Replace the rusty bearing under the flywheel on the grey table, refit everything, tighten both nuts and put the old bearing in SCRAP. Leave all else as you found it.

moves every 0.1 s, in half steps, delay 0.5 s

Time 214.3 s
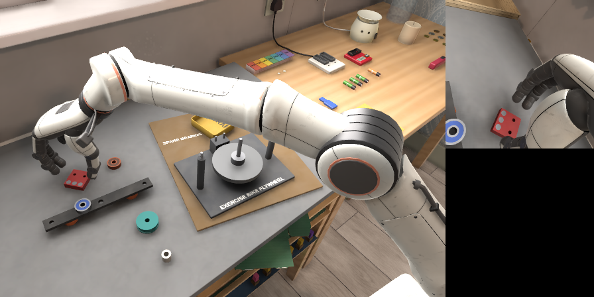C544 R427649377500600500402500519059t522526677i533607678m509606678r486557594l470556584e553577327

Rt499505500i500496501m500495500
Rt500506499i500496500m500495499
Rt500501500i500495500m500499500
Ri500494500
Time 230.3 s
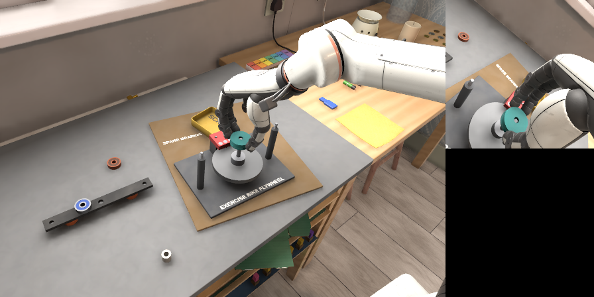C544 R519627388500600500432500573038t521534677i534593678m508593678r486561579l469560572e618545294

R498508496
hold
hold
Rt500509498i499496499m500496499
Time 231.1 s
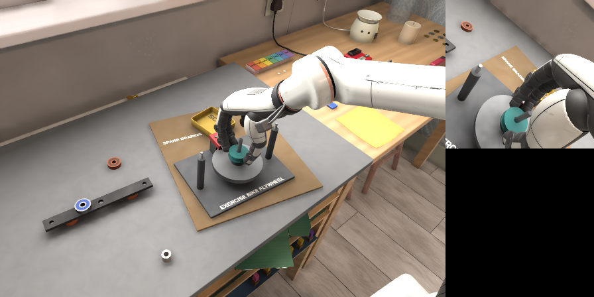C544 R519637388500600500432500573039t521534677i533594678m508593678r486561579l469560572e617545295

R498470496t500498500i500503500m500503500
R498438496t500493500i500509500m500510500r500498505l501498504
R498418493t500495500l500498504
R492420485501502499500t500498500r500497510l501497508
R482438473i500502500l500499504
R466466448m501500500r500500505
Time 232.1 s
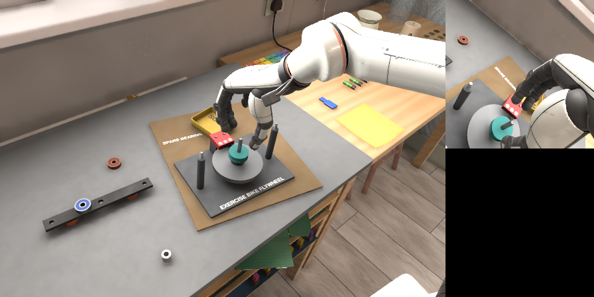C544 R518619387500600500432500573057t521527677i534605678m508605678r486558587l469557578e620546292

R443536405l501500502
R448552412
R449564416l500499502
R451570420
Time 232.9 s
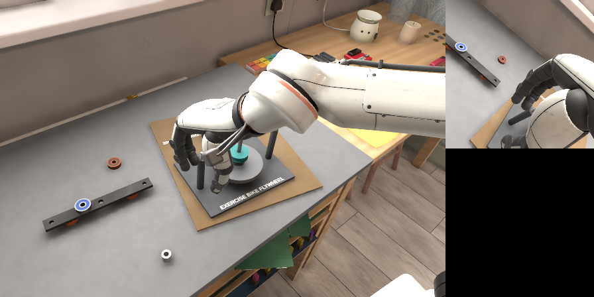C544 R497625352501600501432499573056t521528677i534605678m509605678r486557594l470556583e619545296

R482530470
R492514485
R498506493499500501500
hold
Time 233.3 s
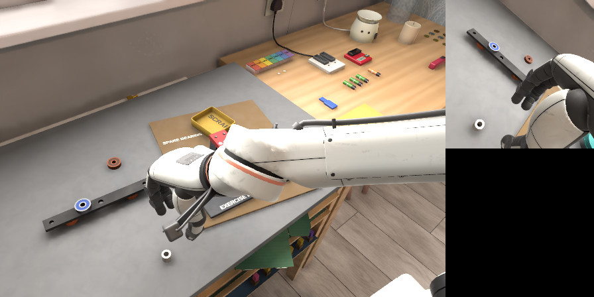C544 R487639336501600501432500573056t521528677i534605678m509605678r486557594l469556584e609545298

hold
hold
hold
R499510499t500506500i500495500m500495500
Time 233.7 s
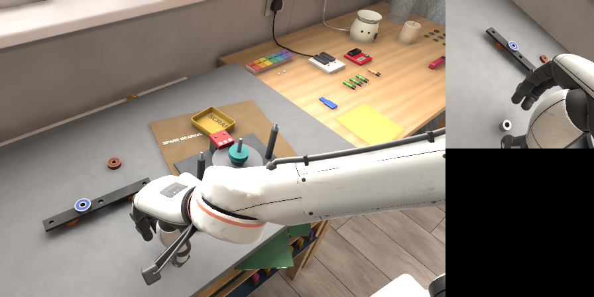C544 R483644330500600501432500573056t521528677i534605678m509605678r486557594l469556584e606546298

R499520499
R501534499i500495500m500495500
R501542499t500504500i500495500m500495500
R500536497t500504500i500495500m500495500
R499524499t500504500i500495500m500495500
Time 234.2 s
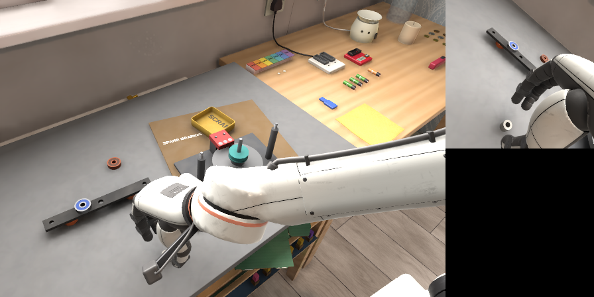C544 R483644330500600500432500573056t521528677i534605678m509605678r486557594l469556584e606546298

R500512497t500505500i500495500m500495500
Rt500505500i500495500m500495500
R500502497t500505500i500495500m500495500
Rt500505500i500495500m500495500
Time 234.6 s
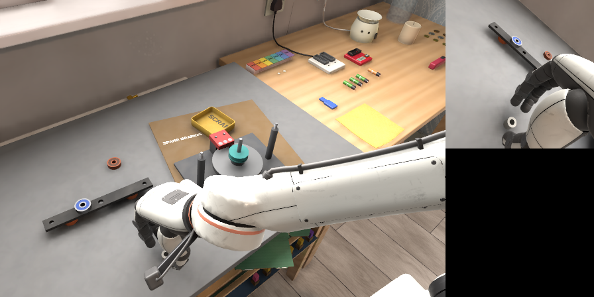C544 R484651330500600500432500573042t521534677i534598678m509598678r486557594l469556584e604546298

Rt500505500i500495500m500495500
Rt500505500i500495500m500495500
Rt500505500i500495500m500495500
Rt500505500i500495500m500495500
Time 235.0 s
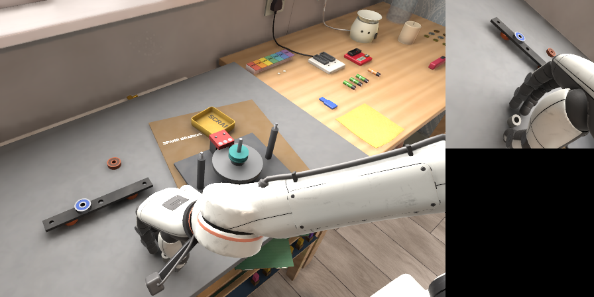C544 R484653331500600500432500573030t521540677i534591678m509592678r486557594l469556584e603546298

Rt500505500i500495500m500494500
Rt500505500i500495500m500494500
Rt500501500i500494500m500499500
Rt500504498i500498499m500498498
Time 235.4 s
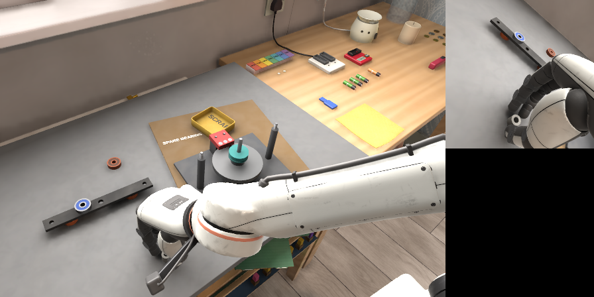C544 R484653331500600500432500573018t521546677i534585678m509586678r486557594l469556584e603546298

Rt501510496i499497498m499496497r500501497l501500498
Rt501516495i498496498m499493497r500500496l501501496
Rt501512497m499494498r500500496
Rr500500496l501501496
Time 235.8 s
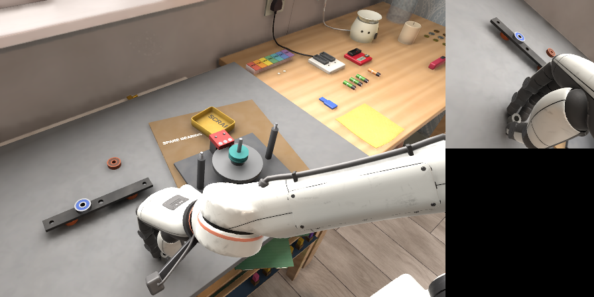C544 R484653331500600500432500573010t522549678i534580679m509580679r486557594l469556584e603546298

Ri499494498r500500496l501501497
Rr500500496l501501497
Rm500495498r500501496l500501497
hold
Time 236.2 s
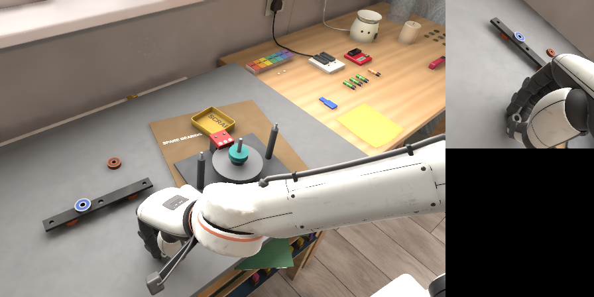C544 R484653331500600500432500573007t522552676i534580678m509580678r486557591l470556582e603546298

R500504497t500510497r499501496l500501497
hold
Rr499501497l500501497
R500504497
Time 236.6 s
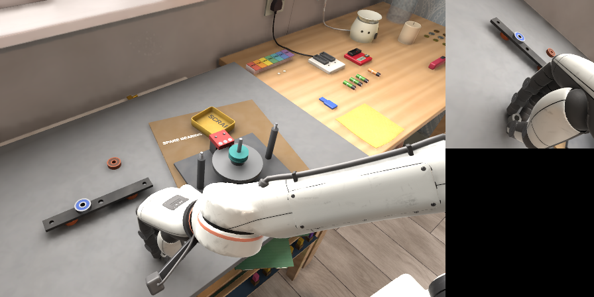C544 R484653331500600500432500573007t522551676i534580678m508580678r486557586l470557578e603546298

Rr500502498l500501498
hold
R500498497
R500486497r499502499
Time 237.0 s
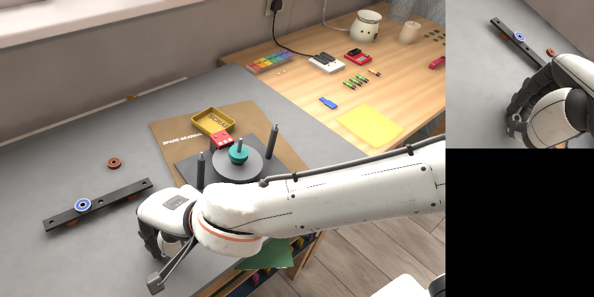C544 R484653331500600500432500573007t522551676i534580678m509580678r486558582l470559574e603546298

R504468504
R514450521
R524440538
R535440556
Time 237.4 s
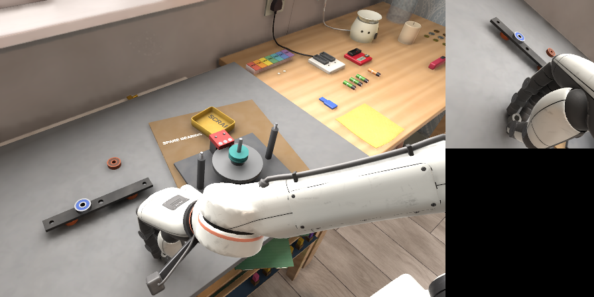C544 R484653331500600500432500573007t521551676i534580678m509580678r486560580l469560572e603546298

R543444566t500511497
R547446573t501512496i498493497m500494497
R549452574t501514496m500493497
R549458574i498492497
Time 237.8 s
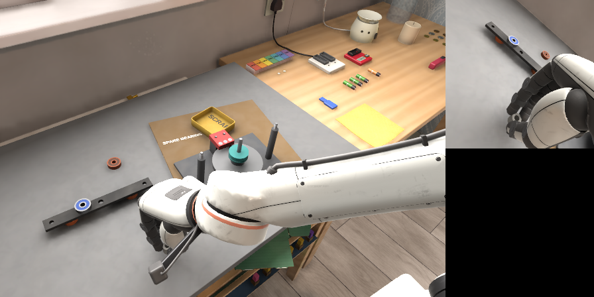C544 R486645334500600500432500573007t521551676i534580678m509580678r485561579l469560572e610545298

R549462577
R550466578
R552468580
R552470583
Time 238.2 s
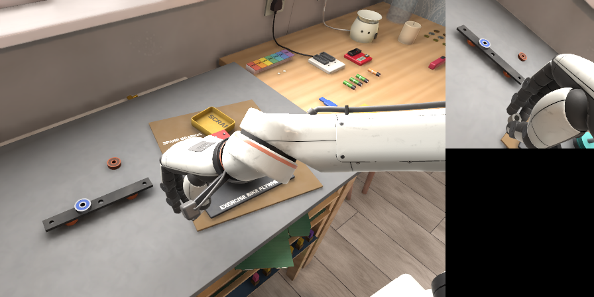C544 R496632350499600500432500573007t521551676i534579678m509580678r485561579l469560572e619545296

R550474578
R546484571
R537494555
R521506533
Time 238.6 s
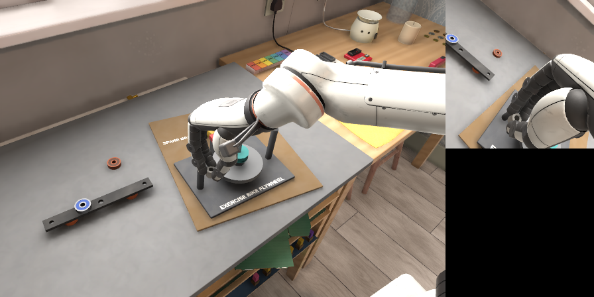C544 R507624367500600499432500573007t521551677i533580678m509580678r485561579l469560572e622546292

R509510514
R501506501
Rt501512496i499494498m500494497
Rt500510497i499495498m500495498
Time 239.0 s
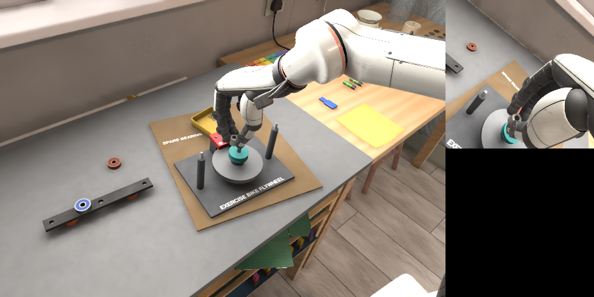C544 R518619385499600499432500573007t521551677i533580678m509580678r485561579l469560572e620546292

hold
hold
hold
R497502494
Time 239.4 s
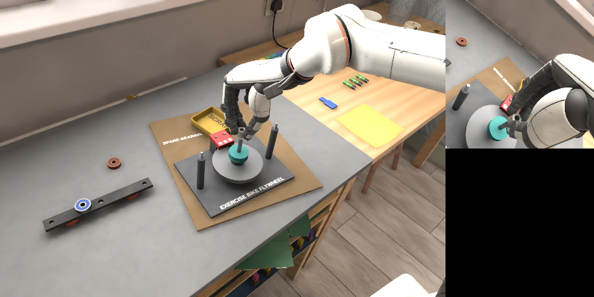C544 R520620388500600500432500573007t521551677i533580678m509580678r485561579l469560572e620546292

hold
hold
hold
R498504496
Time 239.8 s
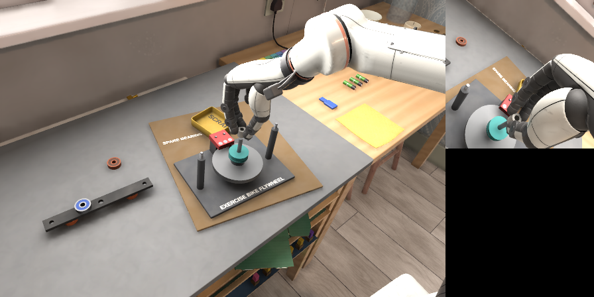C544 R520620388500600500432500573007t521551677i534580678m509580678r485561579l469560572e620546292

R498508496
R498510496
R500510494
R498510496
R498512496
R498512496
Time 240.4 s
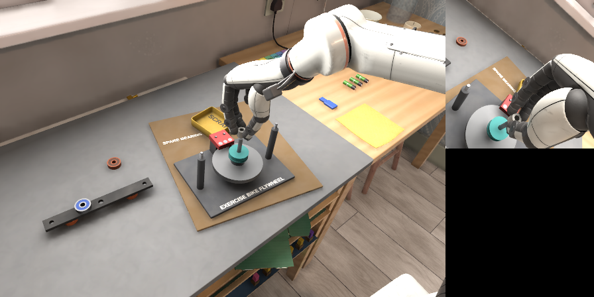C544 R520620388500600500432500573007t521551677i534580678m509580678r485561579l469560572e620546292

R498510496
R498508496
R498506496
hold
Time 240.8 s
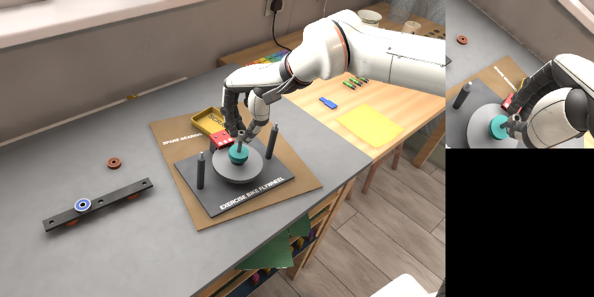C544 R520622388500600500432500573007t521551677i534580678m509580678r485561579l469560572e619546292

hold
R498514496
R498526496
R500536497
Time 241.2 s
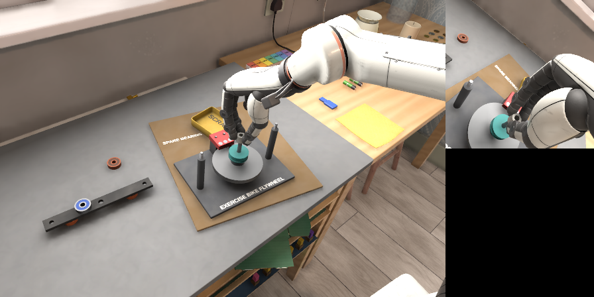C544 R520624388500600500432500573007t521551677i534580678m509580678r485561579l469560572e619546292

R500536497
R498530496
R497518497
R498510496
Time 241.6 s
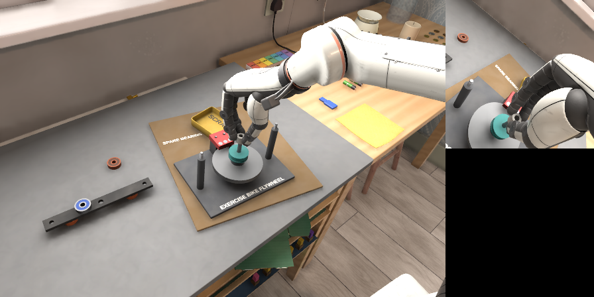C544 R520626388500600500432500573007t521551677i534580678m509580678r485561579l469560572e619546293

hold
Rt501512496i499494498m499494497
R498504496t502513496m499493497
Rt501511497i499495499m500495498
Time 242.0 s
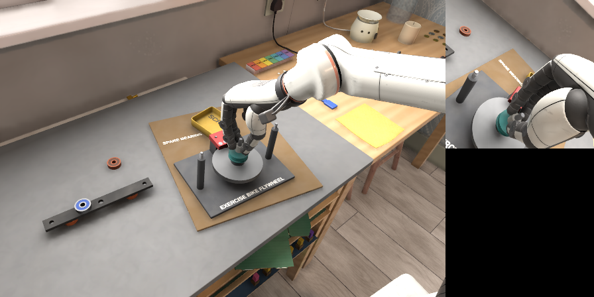C544 R520632388500600500432500573007t521551677i534580678m509580678r485561579l469560572e618545293

Rt500503499i499498499m500498499
R498504496500498500500t500499500i500501500m500501500
Rt500499500i500502500m500502500
R498502496t500498500i500502500m500503500
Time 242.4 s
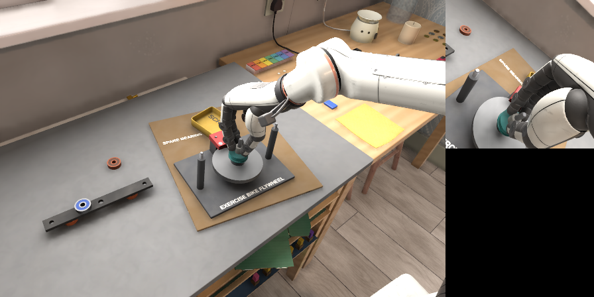C544 R520633388500600500432500573007t521551676i534579678m509580678r485561579l469560572e618545293

R498490496t500498500i500503500m500503500
R498474496t500494500i500506500m500507500r500499502l500499502
R498450496t500490500i500511500m500512500
R497434494t500486500i500515500m500515500r500497508l500498506
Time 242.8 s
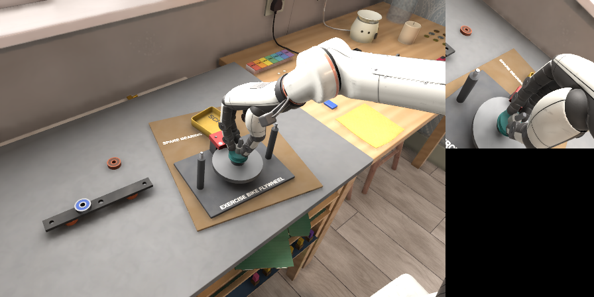C544 R520633388500600500431500573010t521549677i534581678m509581678r485561579l469560572e618545293

R484434491500502500500t500484500i500518500m500517500r500498506l501497508
R467452483t500488500i500514500m500512500r501496506l501498505
R444478473499504499500r501498505l501500502
R422496464499506499500l501500502
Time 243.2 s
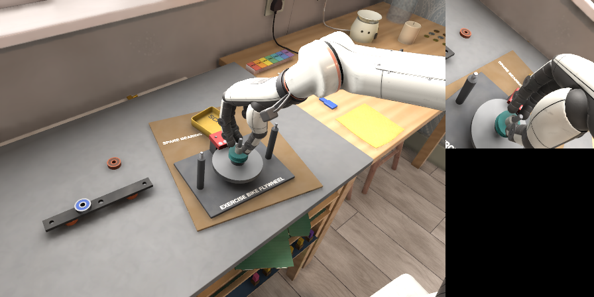C544 R520627388500600500431500573023t521544677i534587678m509588678r485560581l468559573e619546293

R407506459r500500503
R403508458500504500500r499501502l500500502
R405508459501506501500r499501502l500500502
R406512458501506501500r500501502
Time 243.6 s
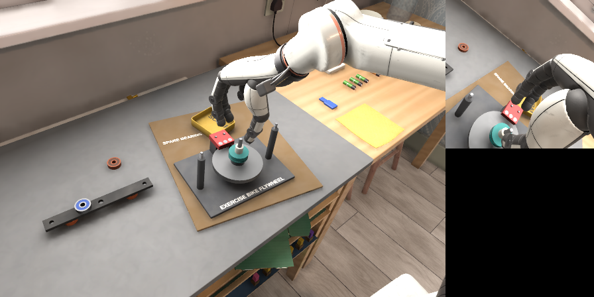C544 R513616385500600500433500574056t521528677i534605678m509605678r486556589l469557580e618545294

R407520459500504500500
R406530458499504501500l501499501
R407538459500506503500
R413542462500506503500
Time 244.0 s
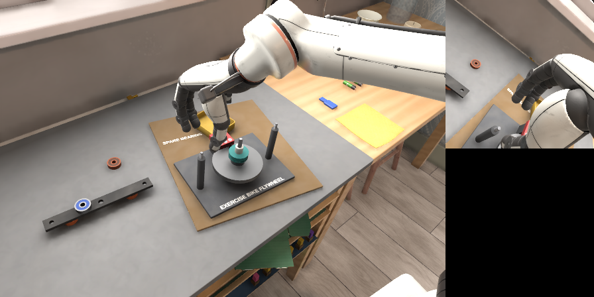C544 R493617377501600500436500577058t521527677i534606678m509606678r486556592l469557583e607546301

R413544462500504503500
R412546463499504501500
R412546463500504500500
R415546463501504501500
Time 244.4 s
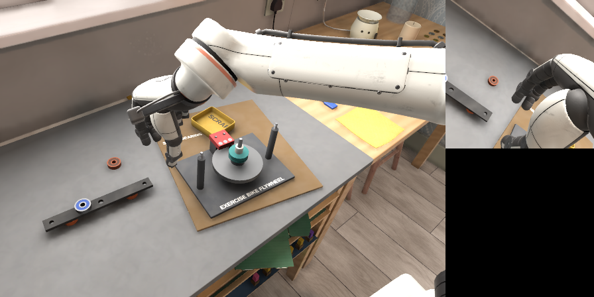C544 R473622369501600500440500580058t521527677i534606678m509606678r486557594l470556584e592548306

R419544464500504503500
R429538468500504503500
R448528477500504503500
R468516485
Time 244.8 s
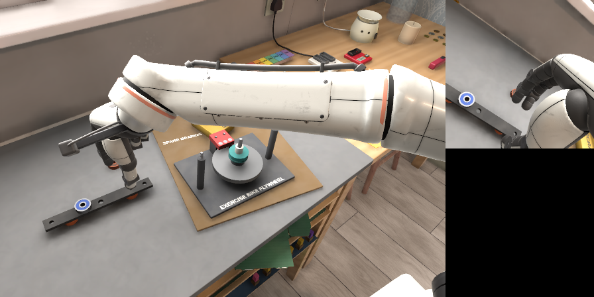C544 R454632361501600500443501582058t521527677i534606678m509606678r486557594l470556584e575555308

R485506492
hold
hold
hold
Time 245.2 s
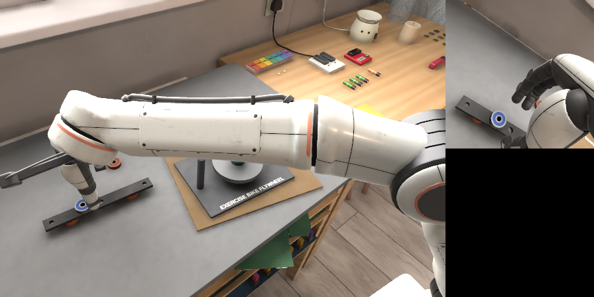C544 R439640355501600500446501584058t521527677i534606678m509606678r486557594l470556584e561564307

hold
hold
R500502500
hold
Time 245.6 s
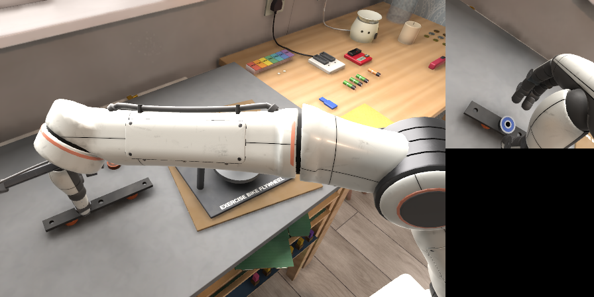C544 R437640354500600500446500584058t521527677i534606678m509606678r486557594l470556584e560565307

R501502499
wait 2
R500510497t500503500i500498500m500498500
R500520497t500505500i500496500m500496500
R500534497t500505500m500496500
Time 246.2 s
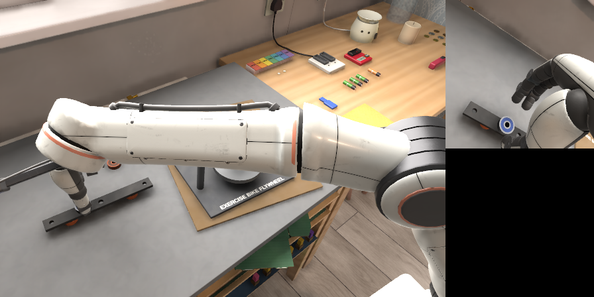C544 R437640354500600500446500584058t521527677i534606678m509606678r486557594l470556584e560564307

R500540497t500505500i500496500m500496500
R500534497t500504500i500496500m500496500
R499522499t500504500i500496500m500496500
R500512497t500504500i500496500m500496500
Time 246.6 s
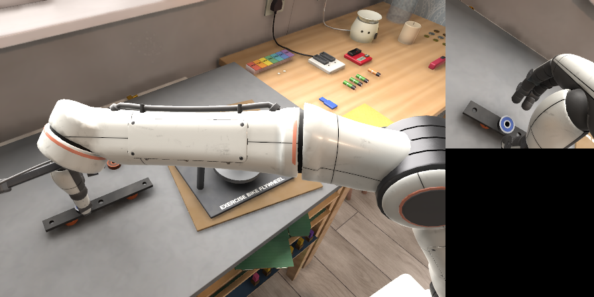C544 R437642354500600500446500584053t521529677i534604678m509604678r486557594l470556584e560564307

R500506497t500504500i500496500m500496500
Rt500504500i500496500m500496500
Rt500505500i500496500m500496500
Rt500505500i500496500m500496500
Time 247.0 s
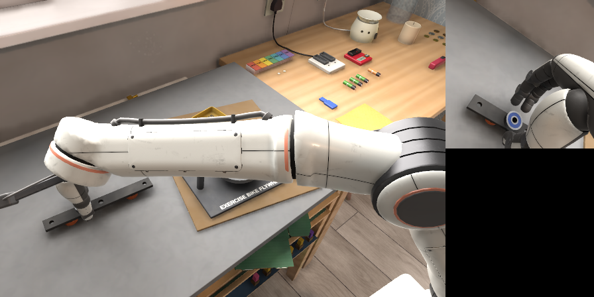C544 R437649354500600500445500584043t521535677i534599678m509599678r486557594l470556584e559565308

Rt500505500i500496500m500496500
Rt500505500i500496500m500496500
Rt500501500i500496500m500496500
Rt500503499i499500500m500499500
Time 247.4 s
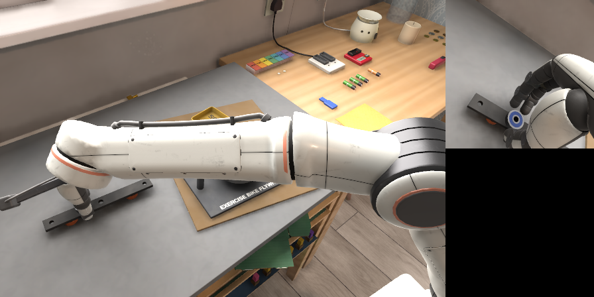C544 R437649354500600500446500584033t521540677i534594678m509594678r486557594l470556584e559565308

Rt500509497i499498499m500498498r500501498l500500498
Rt501515496i499496499m500496498r500500496l501500496
Rt501515496i499493498m500493497r500500496
Rr500500496l501501496
